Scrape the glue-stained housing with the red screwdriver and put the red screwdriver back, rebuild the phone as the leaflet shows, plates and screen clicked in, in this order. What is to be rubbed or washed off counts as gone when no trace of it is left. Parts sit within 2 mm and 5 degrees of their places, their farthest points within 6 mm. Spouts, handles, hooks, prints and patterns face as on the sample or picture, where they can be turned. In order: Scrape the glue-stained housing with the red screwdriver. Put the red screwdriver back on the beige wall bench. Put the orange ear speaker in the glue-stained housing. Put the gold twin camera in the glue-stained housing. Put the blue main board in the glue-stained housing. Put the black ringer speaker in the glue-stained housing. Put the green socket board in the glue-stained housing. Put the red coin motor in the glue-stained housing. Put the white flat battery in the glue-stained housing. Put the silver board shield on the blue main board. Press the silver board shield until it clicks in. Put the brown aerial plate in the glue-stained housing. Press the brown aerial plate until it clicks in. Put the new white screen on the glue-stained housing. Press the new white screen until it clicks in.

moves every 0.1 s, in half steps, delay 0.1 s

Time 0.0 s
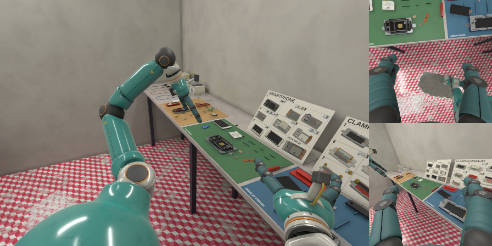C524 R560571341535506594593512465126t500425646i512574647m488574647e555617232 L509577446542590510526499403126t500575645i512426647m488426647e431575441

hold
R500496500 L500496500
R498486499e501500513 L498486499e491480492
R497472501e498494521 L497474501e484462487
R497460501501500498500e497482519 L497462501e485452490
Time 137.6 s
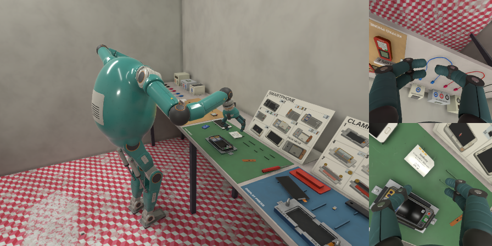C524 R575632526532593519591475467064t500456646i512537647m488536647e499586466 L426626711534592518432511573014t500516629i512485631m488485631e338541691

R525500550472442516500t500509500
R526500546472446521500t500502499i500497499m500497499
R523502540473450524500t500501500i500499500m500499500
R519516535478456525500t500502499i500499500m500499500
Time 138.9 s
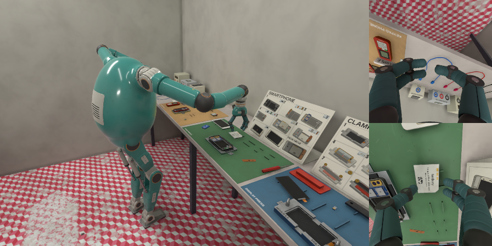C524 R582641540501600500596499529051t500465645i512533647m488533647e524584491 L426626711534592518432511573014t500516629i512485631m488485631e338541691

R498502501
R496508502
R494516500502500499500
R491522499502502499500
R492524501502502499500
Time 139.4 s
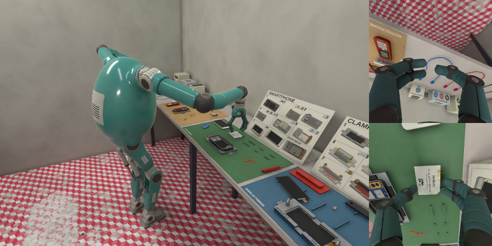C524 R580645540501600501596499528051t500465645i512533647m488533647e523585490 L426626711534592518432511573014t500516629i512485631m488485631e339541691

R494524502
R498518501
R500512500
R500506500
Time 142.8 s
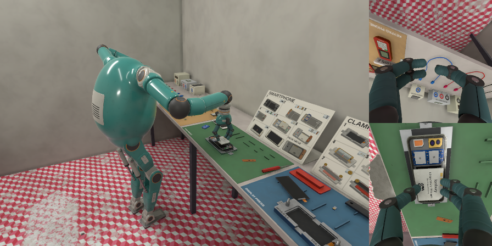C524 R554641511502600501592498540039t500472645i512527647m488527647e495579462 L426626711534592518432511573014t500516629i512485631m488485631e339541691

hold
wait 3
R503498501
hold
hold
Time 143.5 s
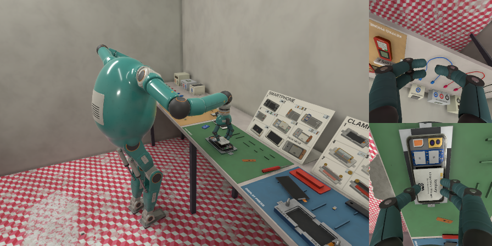C524 R554641511502600501592498540039t500472645i512527647m488527647e496579462 L426626711534592518432511573014t500516629i512485631m488485631e339541691

hold
R498504501
R498510501
R498516501501500502500
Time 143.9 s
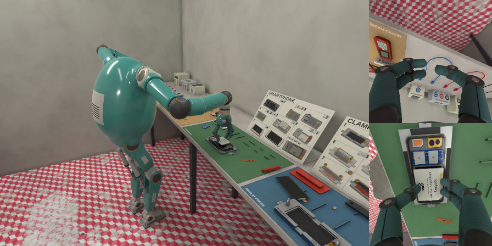C524 R554642511502600501592498540039t500472645i512527647m488527647e496579462 L426626711534592518432511573014t500516629i512485631m488485631e339541691

R500522500
R500518500
R500512500
R500506500
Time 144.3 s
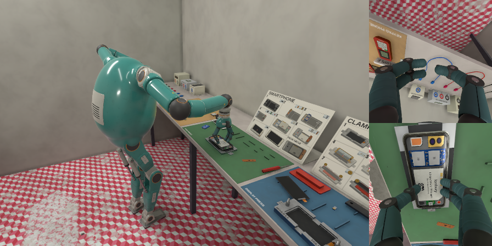C524 R554646511501600501592498540039t500472645i512527647m488527647e496581463 L426626711534592518432511573014t500516629i512485631m488485631e339541691

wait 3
Rt500507499
Rt500503499i500497499m500497499
Rt500499500i500501500m500501500
Rt500498500i500502500m500502500
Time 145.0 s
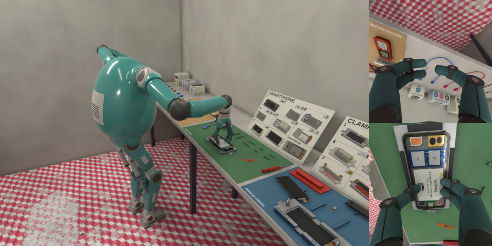C524 R554646511501600501592498540039t500471645i512527647m488527646e496581463 L426626711534592518432511573014t500516629i512485631m488485631e339541691

Rt500498500i500503500
Ri500502500
hold
R500496500
R500488500502498499500
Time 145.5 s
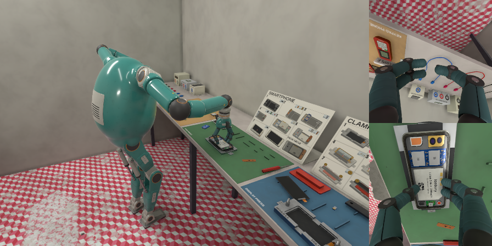C524 R554646511501600501592498540042t500470645i512529647m488529646e496581463 L426626711534592518432511573014t500516629i512485631m488485631e339541691

R500476500503500492500
R497464499507500482500
R496458500512500471500
R497462497512500467500
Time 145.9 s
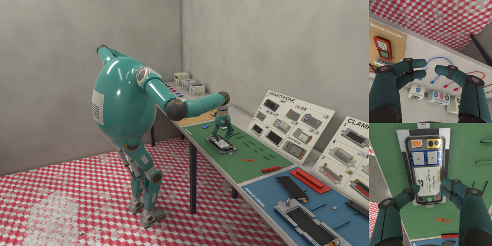C524 R554638511517598508590481540043t500470645i512529647m488529646e489581459 L426626711535592518432511573014t500516629i512485631m488485631e339541691

R498468496512500471500
R499478498507500480500
R500488500504500488500
hold
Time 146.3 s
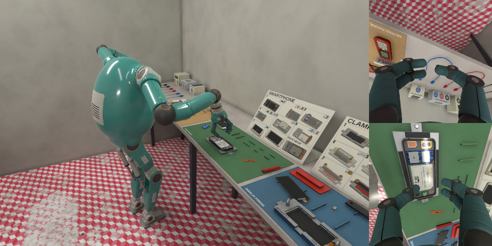C524 R554634511530595512587468538043t500470645i512529647m488529646e479585456 L426626711535592518432511573014t500516629i512485631m488485631e339541691

R500500500
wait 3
B501501501
B504504509
B509511524
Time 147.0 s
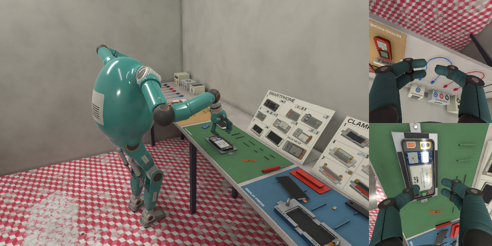C524 R554634513530595513586468539043t500470645i512529647m488529646e480585457 L425626712534592518431511572014t500516629i512485631m488485631e338541691

B514520541
B519527554
B522531562
B523533567
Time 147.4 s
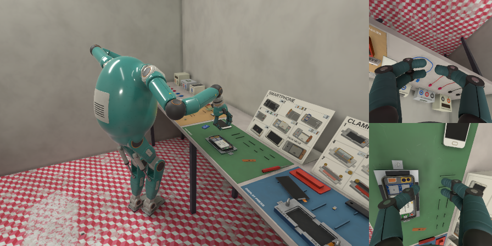C524 R561634548527595517579468552043t500470645i512529647m488529646e496585481 L402626725531592523421511561014t500516629i512485631m488485631e320541691

B523532565
B521528559
B517523548
B512517535
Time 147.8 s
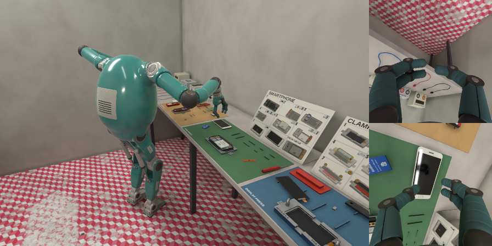C524 R562634591524595521569468565043t500470645i512529647m488529646e509585513 L374627736527592528412512546014t500516629i512485631m488485631e299541688

B506509518
B504503510
B508504516
B516510532
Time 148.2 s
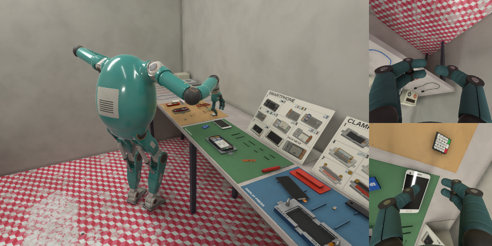C524 R561634601523595523565467568043t500470645i512529647m488529646e513585522 L366626737525592530410511541014t500516629i512485631m488485631e293541686

B524516549
B530520560
B534522567
B534522567
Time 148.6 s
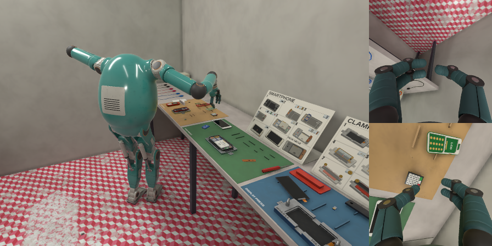C524 R557634649518595527551468580043t500470645i512529647m488529646e524585556 L339626744519592534403511523014t500516629i512485631m488485631e280541680

B532521564
B528519557
B522515545
B514509529
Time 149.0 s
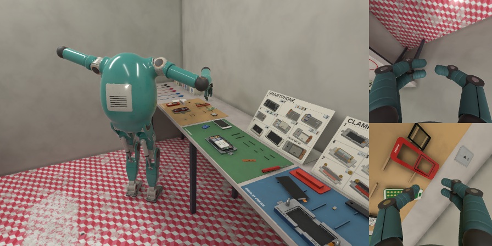C524 R547634683514595529539468587043t500470645i512529647m488529646e529585591 L318627746514592536401512508014t500516629i512485631m488485631e267541672

B506504513
hold
hold
hold
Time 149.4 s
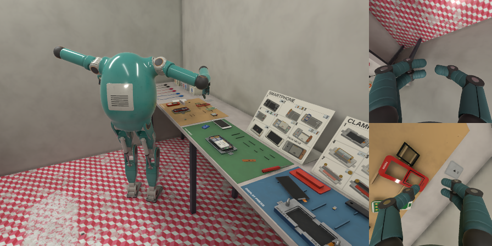C524 R546634687513595530537468587043t500470645i512529647m488529646e529585596 L315626745513592537401511506014t500516629i512485631m488485631e265541671

hold
hold
hold
hold
R502500507499494497500
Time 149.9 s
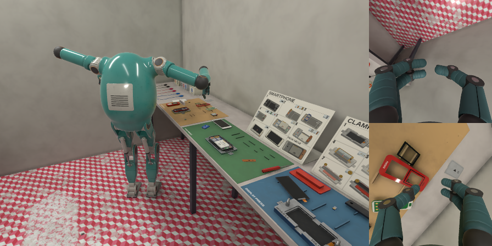C524 R545634687513595530537468587043t500470645i512529647m488529646e529585596 L315626745513592537401511506014t500516629i512485631m488485631e265541671

R505500515500484496500
R510500529498470493500
R512500541496458488500
R516500553495448485500
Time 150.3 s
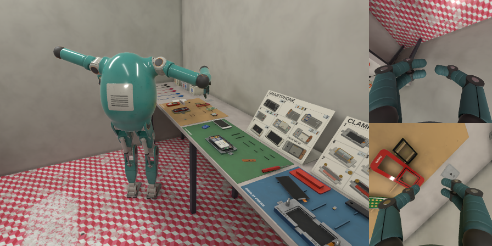C524 R547634693513594531516468593043t500470645i512529647m488529646e532582601 L315626745513592537401511506014t500516629i512485631m488485631e265541671

R519500558493440485500
R518500560485438488500
R516500559478442492500
R515500551475452497500
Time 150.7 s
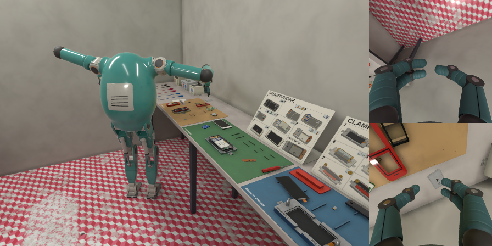C524 R551634706509597525471479593043t500470645i512529647m488529646e539574617 L315626745513592537401511506014t500516629i512485631m488485631e265541671

R511500538473462503500
R510502531473468503500
R514512531475470504500
R517530530476472506500
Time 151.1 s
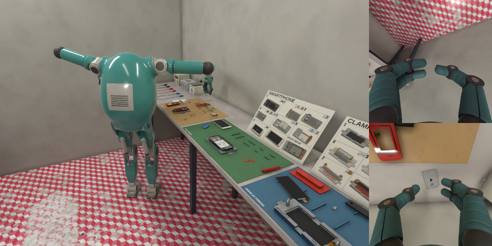C524 R554635713503600507449496586043t500470645i512529647m488529646e541569635 L315626745513592537401511506014t500516629i512485631m488485631e265541671

R514536525483480506500
R510532514492490504500
R505520504
hold
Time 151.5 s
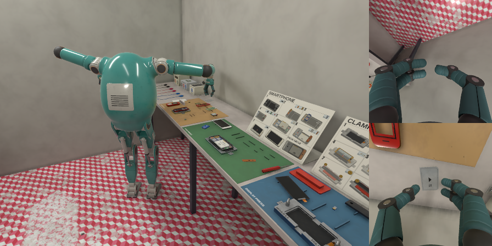C524 R557641716500600499441501581043t500470645i512529647m488529646e540576644 L315626745513592537401511506014t500516629i512485631m488485631e265541671

R500502500501500498500
hold
hold
hold
hold
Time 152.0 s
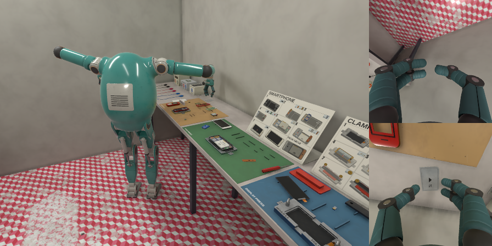C524 R557642716500600499441501581043t500470645i512529647m488529646e540576644 L315626745513592537401511506014t500516629i512485631m488485631e265541671

R501500498
hold
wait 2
R498504499
R498510499499500497500
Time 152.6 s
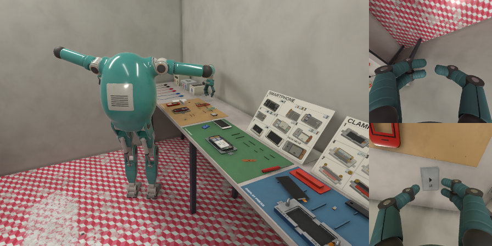C524 R557642716500600499441501581043t500470645i512529647m488529646e540576644 L315626745513592537401511506014t500516629i512485631m488485631e265541671

R498522499498500495500
R499528502498500495500
R499532502
R500530500499500497500
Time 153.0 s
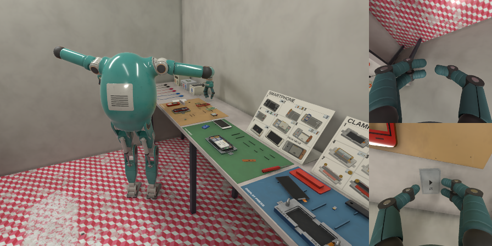C524 R557647716503600497441504581043t500470645i512529647m488529646e540579645 L315626745513592537401511506014t500516629i512485631m488485631e265541671

R500524500
R500514500501500498500
hold
hold
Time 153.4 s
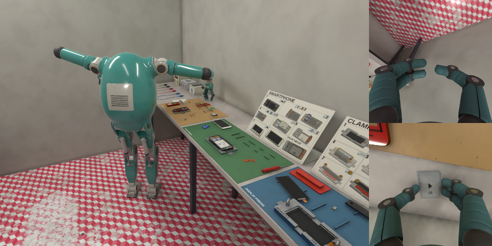C524 R556651716505600498441505581043t500470645i512529646m488529646e540581645 L315626745513592537401511506014t500516629i512485631m488485631e265541671

Rt500504500i500496500m500496500
Rt500511500i500489500m500489500
Rt500503500i500497500m500498500
Rt500505499i500495499m500496499
Rt500505498i500495499m500496499
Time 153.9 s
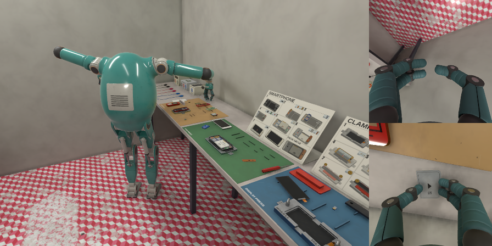C524 R556651716504600498441505581030t500476645i512524646m488523646e540581645 L315626745513592537401511506014t500516629i512485631m488485631e265541671

R500502500m500495499
hold
Rt500502500i500498500
Rt500502500m500498500
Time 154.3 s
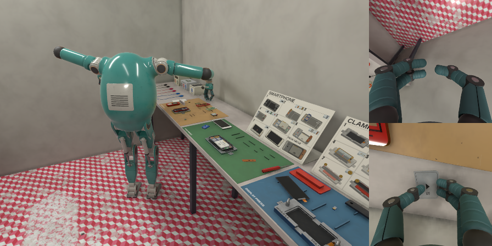C524 R556651716505600497441505581021t500481644i512519645m488519645e540581645 L315626745513592537401511506014t500516629i512485631m488485631e265541671

Ri500499500
Rt500502500i500498500m500498500
Rm500498500
Ri500498500
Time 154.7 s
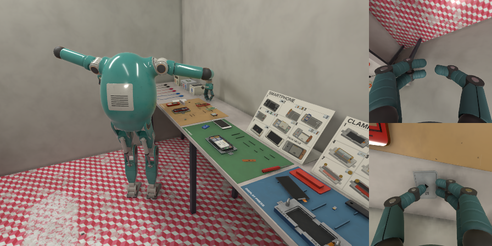C524 R557651716505600497441505581017t500483644i512517645m488517645e540581645 L315626745513592537401511506014t500516629i512485631m488485631e265541671

Rt500501500i500498500m500498500
Rt500502500
Rt500497502i500502501m500502501
hold
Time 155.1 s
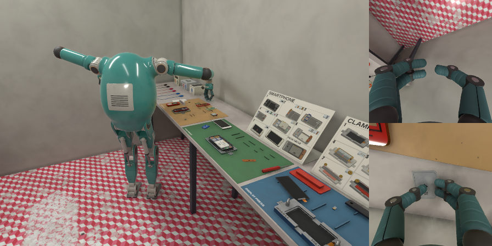C524 R556651716505600497441505581015t500484644i512516646m488516646e540581645 L315626745513592537401511506014t500516629i512485631m488485631e265541671

hold
Rt500490501i500511501m500511501
Rt500488500i500516500m500516500
Ri500517500m500517500
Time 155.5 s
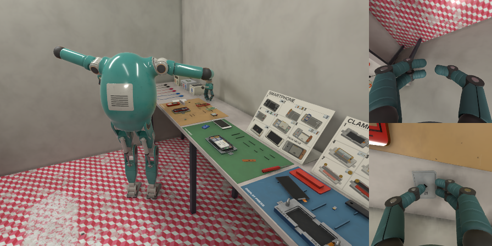C524 R557651716505600498441505581027t500477646i512521646m488521646e540581645 L315626745513592537401511506014t500516629i512485631m488485631e265541671

Ri500514500m500513500
Rm500509500
Rm500505500
Ri500503501m500502501
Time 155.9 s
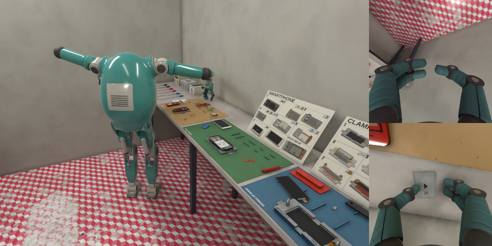C524 R557651716504600498441505581048t500470645i512535646m488535646e540581645 L315626745513592537401511506014t500516629i512485631m488485631e265541671

Ri500501501m500500501
Ri500500501m500499501
Ri500499501m500498501
Ri500498501m500497500
R501498498i500497501m500496500
R501490498i500497501m500496500
R498476499500500500500i500496500m500497500
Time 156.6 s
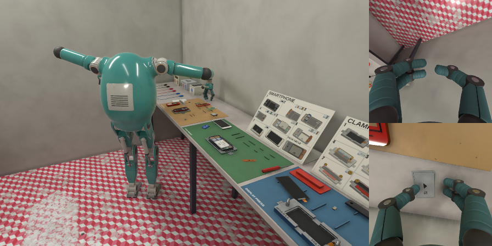C524 R556650715504600498441504581046t500470645i512533647m488532647e540580644 L315626745513592537401511506014t500516629i512485631m488485631e265541671

R492460499503500503500
R494460498505502504500i500498499
R507474498505502504500
R512488502505500504500
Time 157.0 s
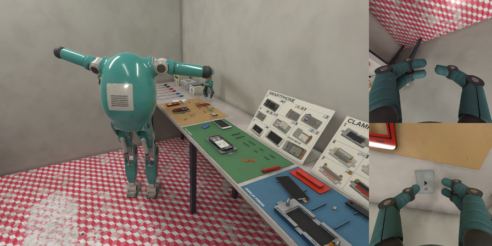C524 R555643715503600500442501581043t500470645i512529647m488530647e541576642 L315626745513592537401511506014t500516629i512485631m488485631e265541671

hold
hold
R500500500
hold
R501502498
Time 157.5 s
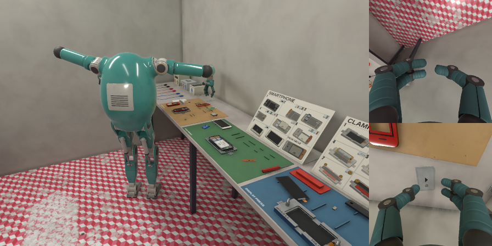C524 R557642716501600502441499581043t500470645i512529647m488530647e541576642 L315626745513592537401511506014t500516629i512485631m488485631e265541671

R503508499
R505516498501500498500
R508524496503500497500
R510532495503500497500
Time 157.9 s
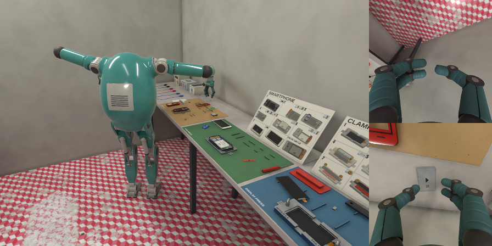C524 R558645715502600503441499581043t500470645i512529647m488530647e540577641 L315626745513592537401511506014t500516629i512485631m488485631e265541671

R511540493504500495500
R509542493
R505538498
R503534499501500498500
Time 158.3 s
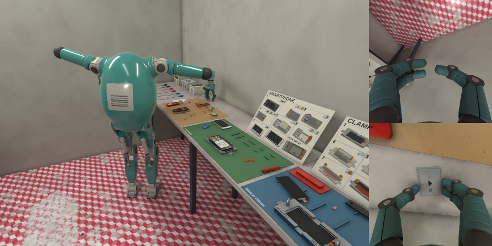C524 R560651714504600505441499581043t500469645i512529646m488530647e540580640 L315626745513592537401511506014t500516629i512485631m488485631e265541671

R503538497
R503540497m500499500
Rt500504500i500499501m500497500
Rt500505500i500498501m500496500
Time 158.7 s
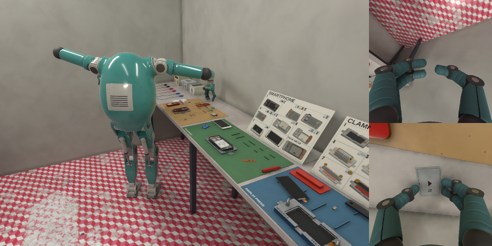C524 R559651715505600505441499581043t500469645i512528645m488529646e540581641 L314627745513592537401512506014t500516629i512485631m488485631e265542671

hold
Ri500498501
hold
R505534498
R505526498
R505514498
R504504495499500502500
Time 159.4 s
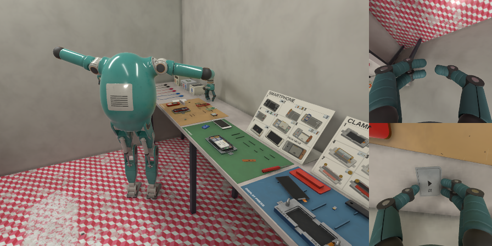C524 R560651714505600505441499581041t500470645i512528645m488527646e540580640 L315627745513592537401511506014t500516629i512485631m488485631e265541671

R500496496498500506500t500505500i500497501
R496492494495502507500t500502500
R495492496495502507500t500496501i500502501m500504501
R497496497
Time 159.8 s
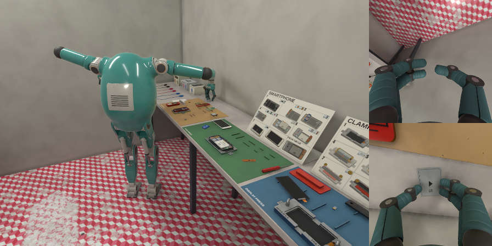C524 R559650713500600502442499582036t500473645i512526646m488526646e540580641 L315626745513592537401511506014t500516629i512485631m488485631e265541671

Rm500503500
hold
R500502500
R500500500 L500500500
R497502501
R495502502498498499500
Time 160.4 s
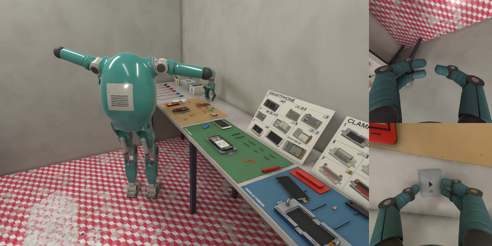C524 R559650713500600502442499582042t500470646i512529647m488529647e540580641 L315626745513592537401511506014t500516629i512485631m488485631e265541671

hold
hold
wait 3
R500502500
R500504500
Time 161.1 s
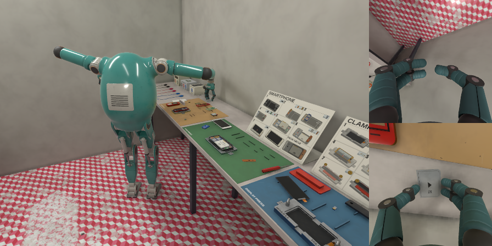C524 R558650714500600501441499581042t500470646i512529647m488529647e540580641 L315626745513592537401511506014t500516629i512485631m488485631e265541671

hold
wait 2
R498502499
hold
R501504498
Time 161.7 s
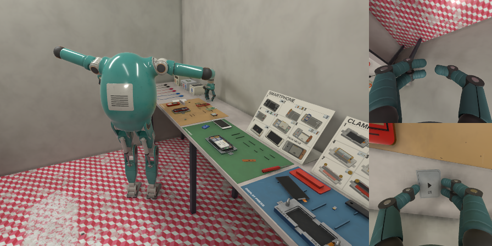C524 R558650714500600501441499581042t500470646i512529647m488529647e540580641 L315626745513592537401511506014t500516629i512485631m488485631e265541671

R501504498502502501500
hold
hold
R500502500499500497500
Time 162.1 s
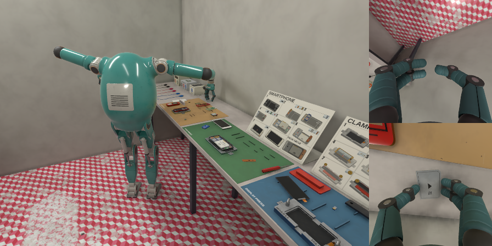C524 R558651713500600502442498581042t500470646i512529647m488529647e540580641 L315626745513592537401511506014t500516629i512485631m488485631e265541671

hold
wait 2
R501504498
Ri500501500
hold
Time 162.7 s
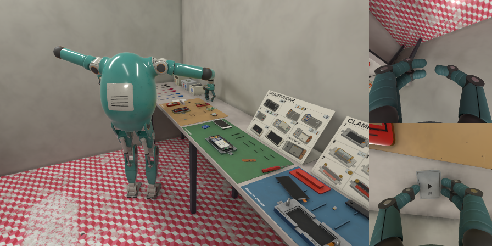C524 R558651713501600502442499581042t500470646i512529647m488529646e540580641 L315626745513592537401511506014t500516629i512485631m488485631e265541671

R500504500499500502500
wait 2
Rt500504500i500496500m500496500
Rt500511500i500489500m500489500
Rt500504500i500498500m500498500
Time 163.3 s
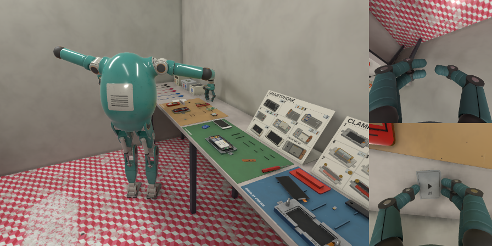C524 R558651713500600501442499582036t500473646i512526647m488525647e540580641 L315626745513592537401511506014t500516629i512485631m488485631e265541671

Rt500506498i500496499m500496499
Rt500506498i500496499m500496499
Rm500495499
hold
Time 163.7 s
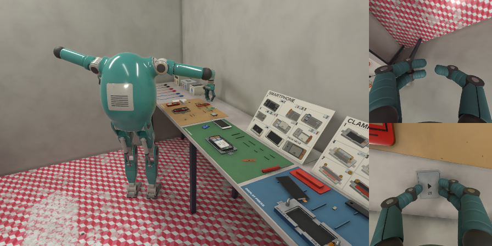C524 R558651713500600501442499582031t500475645i512523646m488523646e540580641 L315626745513592537401511506014t500516629i512485631m488485631e265541671

hold
R498492499
R498478499503500499500
R497458497512500496500
R491444495522500493500
